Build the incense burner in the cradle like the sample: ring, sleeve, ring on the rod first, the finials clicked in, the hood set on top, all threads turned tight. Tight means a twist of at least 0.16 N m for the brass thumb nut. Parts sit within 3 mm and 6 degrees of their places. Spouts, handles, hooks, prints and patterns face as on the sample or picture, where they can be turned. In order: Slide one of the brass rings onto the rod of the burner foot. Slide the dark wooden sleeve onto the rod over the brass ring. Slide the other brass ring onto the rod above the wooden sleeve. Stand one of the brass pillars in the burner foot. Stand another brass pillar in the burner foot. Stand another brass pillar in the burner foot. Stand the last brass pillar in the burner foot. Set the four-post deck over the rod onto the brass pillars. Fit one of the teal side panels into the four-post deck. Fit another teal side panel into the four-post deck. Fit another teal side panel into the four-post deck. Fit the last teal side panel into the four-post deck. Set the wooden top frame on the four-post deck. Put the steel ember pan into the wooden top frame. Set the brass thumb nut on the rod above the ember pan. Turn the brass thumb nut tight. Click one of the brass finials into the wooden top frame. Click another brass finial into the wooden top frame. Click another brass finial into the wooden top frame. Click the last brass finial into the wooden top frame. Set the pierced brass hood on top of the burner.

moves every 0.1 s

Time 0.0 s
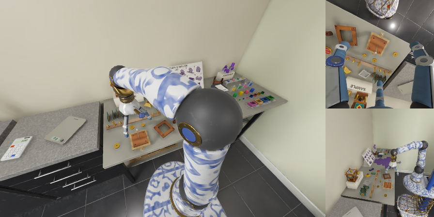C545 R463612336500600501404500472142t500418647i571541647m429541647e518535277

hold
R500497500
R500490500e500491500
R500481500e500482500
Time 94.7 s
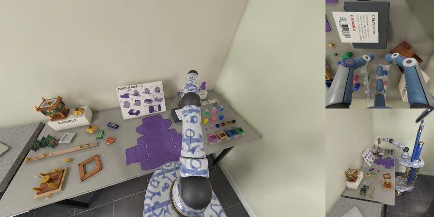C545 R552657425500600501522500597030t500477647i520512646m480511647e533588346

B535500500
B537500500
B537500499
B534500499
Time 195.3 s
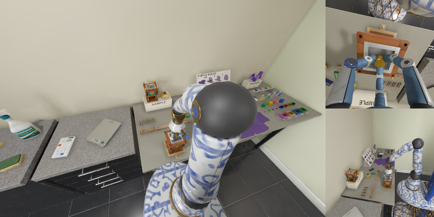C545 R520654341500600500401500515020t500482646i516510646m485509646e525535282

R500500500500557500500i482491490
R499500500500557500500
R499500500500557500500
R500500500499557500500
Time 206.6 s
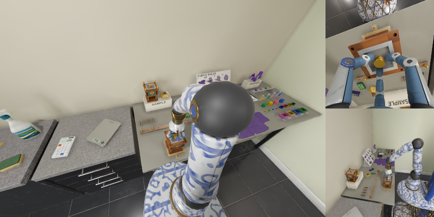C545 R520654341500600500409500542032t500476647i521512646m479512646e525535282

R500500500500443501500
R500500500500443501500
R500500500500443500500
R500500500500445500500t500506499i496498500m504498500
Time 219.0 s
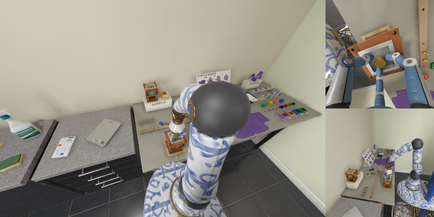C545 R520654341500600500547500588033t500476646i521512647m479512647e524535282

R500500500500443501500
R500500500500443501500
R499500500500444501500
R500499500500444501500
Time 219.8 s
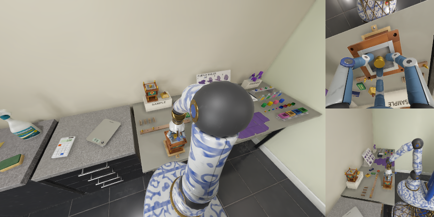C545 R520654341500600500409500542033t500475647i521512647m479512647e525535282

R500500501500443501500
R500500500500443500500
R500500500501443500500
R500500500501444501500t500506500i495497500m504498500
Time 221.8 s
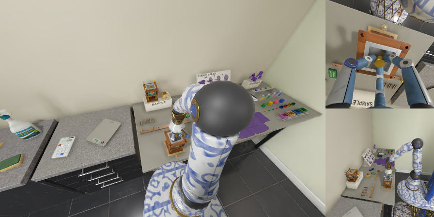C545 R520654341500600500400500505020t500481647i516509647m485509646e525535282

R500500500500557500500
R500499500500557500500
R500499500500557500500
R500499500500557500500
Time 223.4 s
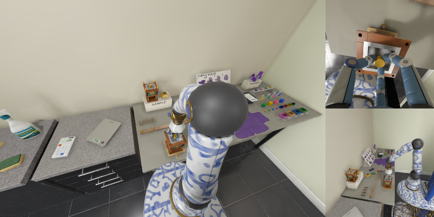C545 R520654341499600500600501491019t500482647i517506647m487511646e523535282

R500500500500483500500
hold
hold
hold
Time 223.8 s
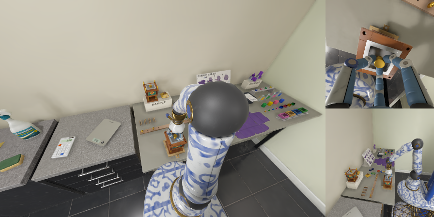C545 R520654341500600500599500512019t500482647i514510647m484509646e523535282

Rt501514493i481492489m516487490
R500500500500502500500t501521489i474487483m524483484
R500500500500506500500t501527484i467483475m530480476
R499499500500509500500t501527484m531480475
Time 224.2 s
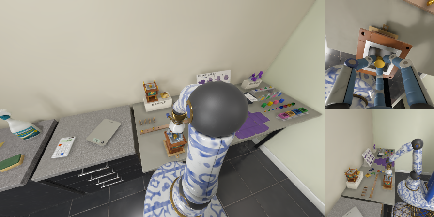C545 R520655341500600500600500507018t500483646i514509646m485509646e523535282

R499499500500511500500i467483475
R500499500500513500500m530479475
R500499500500513500500
R500499500500512500500
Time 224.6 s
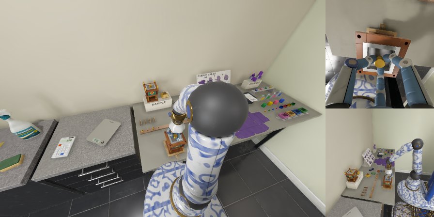C545 R520655341500600500599500490018t500483646i516507647m487511646e523535282

R500499500500508500500t501526484i464486474m527477476
R500500500500500500500
hold
Rt501526484i463488474m526475476
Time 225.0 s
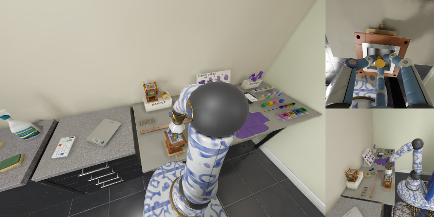C545 R520655341500600500599500489018t500483646i516507647m487511646e523535282

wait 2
Rt501525485i464487475m526477477
Rt500513494i482493491m514488492
R500501500t500499500i499500500m501500500
Ri501500500m499500500
Rt500498500i501501500m498500500
Rt500499500m498500500
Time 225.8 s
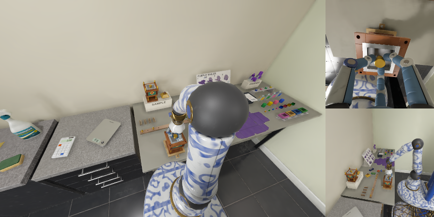C545 R520655341500600500599500488023t500481647i518508647m486512646e523535282

Rt500497500i502502500m497501500
R500498500t500494500i504505500m494501500
R500488500t500495500i504505499m493501500
R499478501500499500500t500501500i499501500m499498501
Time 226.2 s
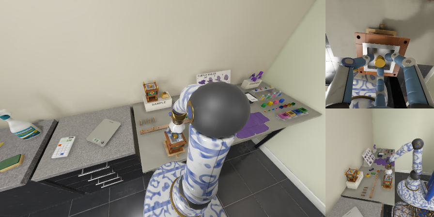C545 R520653341500600500599500488032t500475647i521511647m481513646e524535281

R492474507500494500500i497499500
R483476516500489500500m503498500
R474490525500484500500
R469504529500479500500
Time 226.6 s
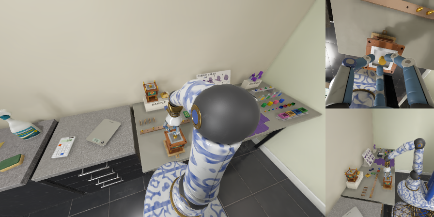C545 R514644347500600500600500502027t500479647i519511647m482511647e523535281

R466514532500473500500
R465518533500470500500
R464520533500466501500
R463523534500463501500
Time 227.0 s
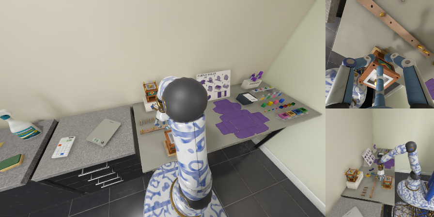C545 R499651360501600499590500543026t500479647i518510647m482511646e510541295

R464526534501463501500
R465531534501464501500
R468538530501469501500
R474542525501477501500
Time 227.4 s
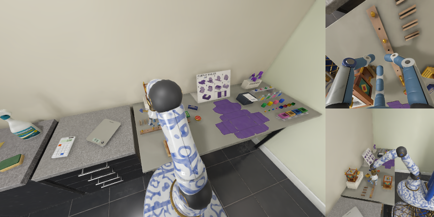C545 R485664374501600499559500581026t500479647i518510647m482511646e501552311

R485536515501487501500
R494525506501494501500
R500514501501498501500
R501507500
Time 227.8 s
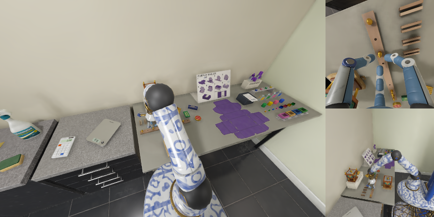C545 R480675378500600500548500588026t500479647i518510647m482511646e498559319

hold
hold
hold
hold
hold
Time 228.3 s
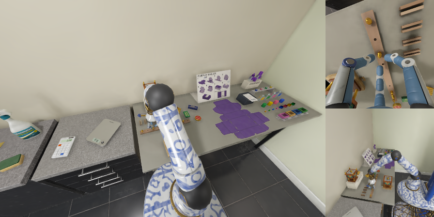C545 R481676378500600500548500588026t500479647i518510647m482511646e498559319

R500508500
R501516499t500503500i497499500m502498500
R500519500t500505500i495497500m504497500
R500517500t500505500
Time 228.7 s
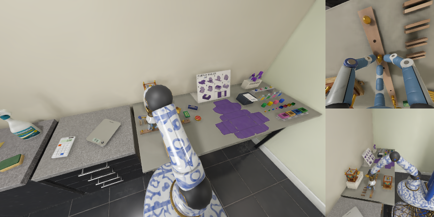C545 R481682378500600500548500588020t500482647i516509647m484509647e497562321

R500510500t500505500i495497500m504497500
Rt500505500i495497500m504498500
Rt500505500i495497500m504498500
Rt500505500i495497500m504498500
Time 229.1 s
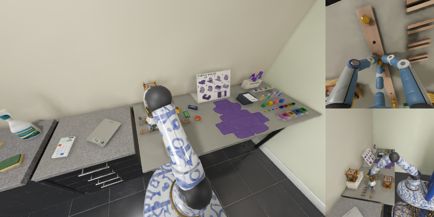C545 R481684378500600500548500588010t500487647i511506648m488507647e496563322

Rt500500499i499499499m504497500
Rt500506497i492495495m506496496
R500499500t500516491i479488486m519489487
R500490499500499500500t500522487i474485480m524487481
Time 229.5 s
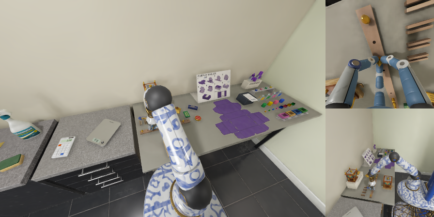C545 R481683377500600500548500588005t500489646i509505646m490505646e496563322

R502479498500498500500t500517491i479488486m519490487
R509466490500496500500t500515492i482489487m517491488
R516457482500492500500i481488487m518490488
R522454474500488500500t500516491i480488486m519489487
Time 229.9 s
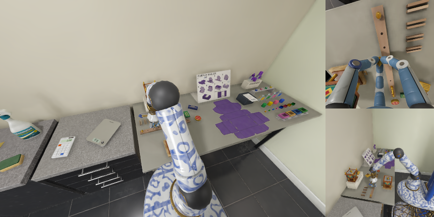C545 R485669372500600501540500592005t500489646i509505646m491505646e501554315

R526456469499484500500t500517490i479487484m520489486
R529459467499482499500t500518490i478487484
R529462468499481499500t500518489i477486483m522488484
R525467471499484499500t500519489i476486482
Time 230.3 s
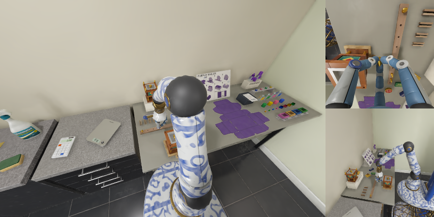C545 R496652359500600501516499599004t500490646i509505646m491505645e513541298

R520474477499490499500t500520488i475485481m523487483
R517479481499493499500i475484480m524486482
R515484483498495499500t500521487i474484479m525486481
R511495487499497499500t500522486i473483478m526485479
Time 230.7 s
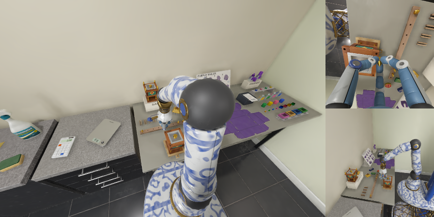C545 R503644351501600500507500600004t500490646i508505646m491505645e520537287

R507505493499498500500i473483477
R503507497t500518489i477485482m522487484
hold
R500501500
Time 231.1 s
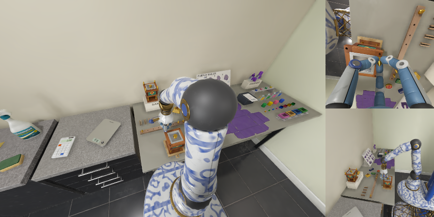C545 R505646350501600499505501600004t500490646i508505646m491505645e521536286

Rt500519489
R500500500
hold
hold
hold
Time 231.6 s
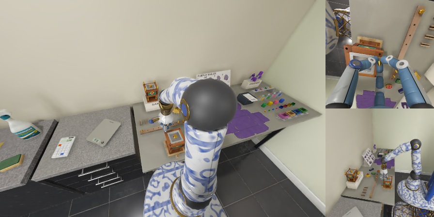C545 R505646350501600499505501600004t500490646i508505646m491505645e521536286

hold
R500502500
R500505500500500501500
R500506500501500502500
R501505500501500502500
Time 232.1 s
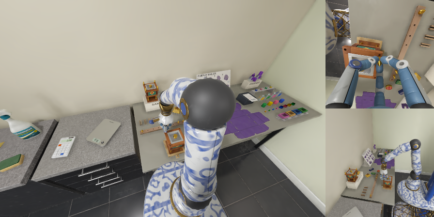C545 R505648350499600500505500600004t500490646i508505646m491505645e521537286

R501505499
R500505500500500501500
R499505500
R500504500
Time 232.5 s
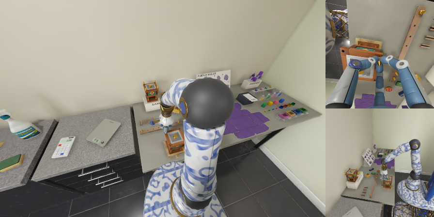C545 R505650350498600500505500600004t500490646i508505646m491505645e520537287

R500504500
R500504500
R500503500
hold
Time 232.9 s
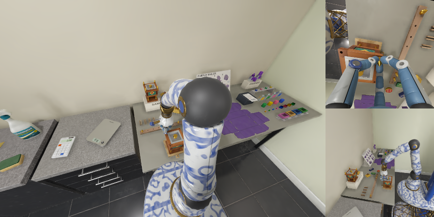C545 R504652350498600500505500600004t500490646i508505646m491505645e520537288

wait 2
Rt500521487i475484480m525486481
Ri475483479
Rt500521486m525486480
hold
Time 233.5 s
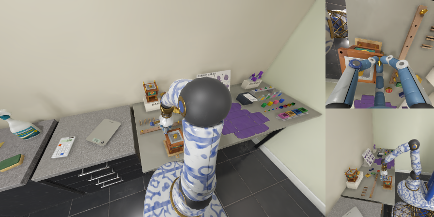C545 R504652350498600500505500600004t500490646i509505646m491505645e520537289

hold
R500502500499500500500
R500503499
R500504500
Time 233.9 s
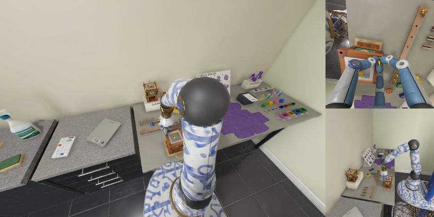C545 R504652350498600499505501600004t500490646i509505646m491505645e520537289

R500504500t500522486i473482477m526485479
R500504500t500525483i470481473m529483475
Rt500528481i467479469m532482471
Rt500529479i466479467m533481469
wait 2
R501505500
R501507500
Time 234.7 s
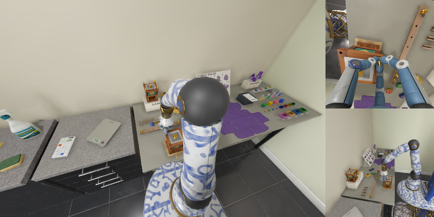C545 R505653350498600499505501600003t500490645i508505646m492505645e520537290

R500508499
R500509500i465480466m533481469
hold
hold
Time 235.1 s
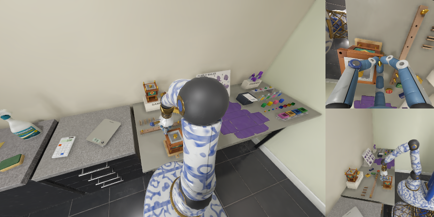C545 R504653350498600500505501600003t500491645i508505646m492505645e519537290

R500511500
R500512499
R500512499
hold
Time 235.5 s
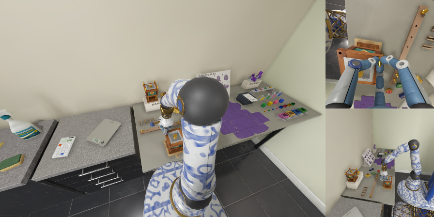C545 R504653351497600500505500600003t500491645i508505645m492505645e519538290

hold
R500504500
R500498500
R500497499
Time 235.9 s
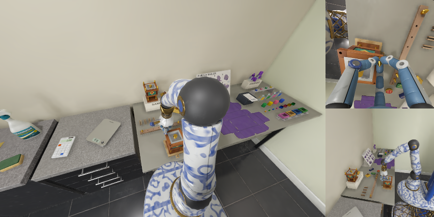C545 R505652350498600499505501600003t500490645i508505645m492505645e520537289

Rt500526482i467481470m531482472
Rt500527481i467481469m532481471
Rt500528480i465480467m533481469
Rt500522486i472484477m527484478
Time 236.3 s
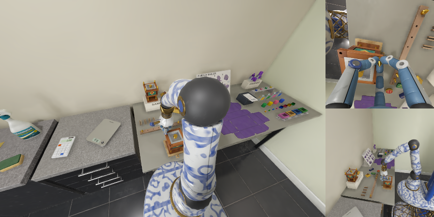C545 R504652350498600499505501600003t500490645i508505646m492505645e520537289

R500499500t500508496i489494494m510494494
Rt500499500i501500500m499500500
Rt500499500i501501500m499501500
R501500500t500499499i501501499m499501499
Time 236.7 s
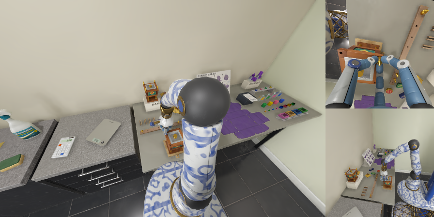C545 R504652350498600499505501600008t500488646i510506647m489506646e520537289

Rt500499499i501501499m499501499
Rt500495500i505503500m496502500
R500498500t500493500i506504500m494503501
R500489500t500494501
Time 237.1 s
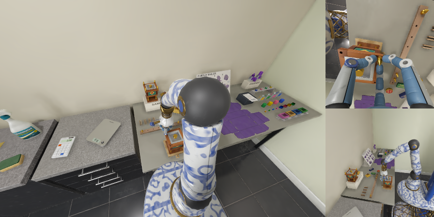C545 R505652350498600499505501600018t500482646i515509646m486508646e520537289

R501478502
R506468508500498500500t500498501i503501501m497502501
R511465517500495500500
R519479530500490500500
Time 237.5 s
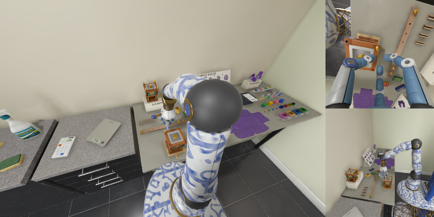C545 R508639355498600499500501600025t500480647i518510647m482510647e522536285

R525498540501486500500t500499500
R529513545501484500500
R530520545501483499500
R529526545501482499500
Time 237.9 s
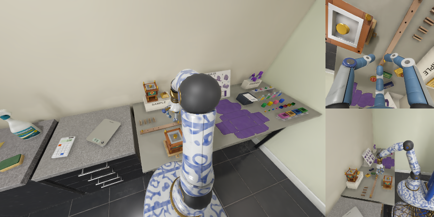C545 R520644373498600499477500597026t500479647i518510647m482511647e521541300

R529531545501480499500
R528537542501481499500
R525543538501483499500
R519548529502487500500
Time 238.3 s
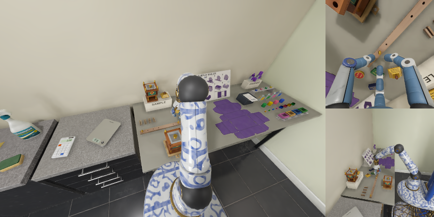C545 R531660389500600499453501588026t500479647i518510647m482511647e523552319

R513550520502491500500
R507540510501495500500
R502526504
R500514501
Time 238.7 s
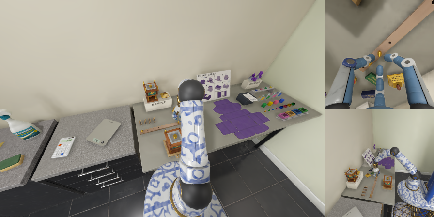C545 R533675393500600499448501585026t500479647i518510647m482511647e526562330

R500507500
hold
hold
hold
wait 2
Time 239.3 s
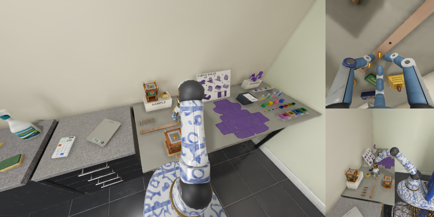C545 R533676394500600500448500585026t500479647i518510647m482511647e526562330

R500508499
R500517499501500499500t500503500i497499500m503498500
R500520500t500505500i495497500m504497500
R500517500t500505500m505497500
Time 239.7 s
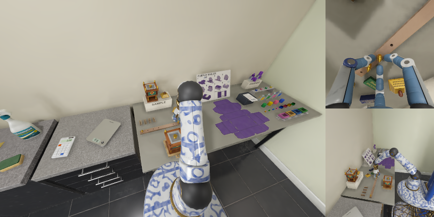C545 R533681393501600500448500585022t500481647i516509647m484510647e526565332

R500510500t500505500i495497500m505497500
Rt500505500i495497500m505497500
R500500500t500505500i495497500m505497500
Rt500505500i494497500m505497500
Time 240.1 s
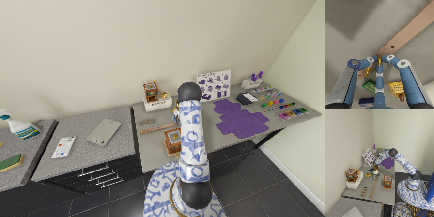C545 R533684394501600500448500585010t500487647i511506648m489507647e526566333

Rt500505497i493496496m507496496
Rt500515491i480489486m519489486
R500499500t500524484i469482473m530483474
R500490499t500526482i468482471m532482472
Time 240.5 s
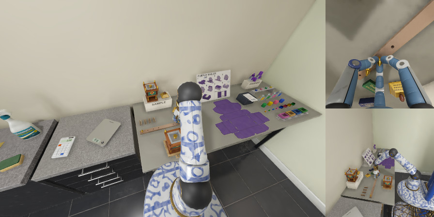C545 R533683393501600500448500585004t500489646i509505646m491505646e526566333

R500479497t500521487i473484478m526485479
R498466487i474485479m525486480
R497457476500502500500t500520488
R495454466500503500500
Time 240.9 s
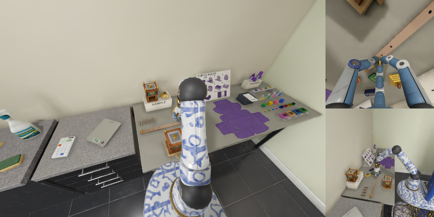C545 R533669387501600501449499586004t500489645i509505646m491505646e525557325

R494456459499503500500
R493459456499504500500
R494461457499504500500
R495467462499503500500
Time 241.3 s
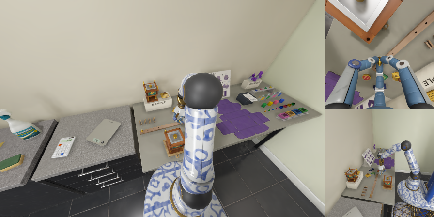C545 R530652369501600502453499588004t500489645i509505646m491505646e525543305

R496474469499502500500
R496479474499502500500
R497484477
R498495484
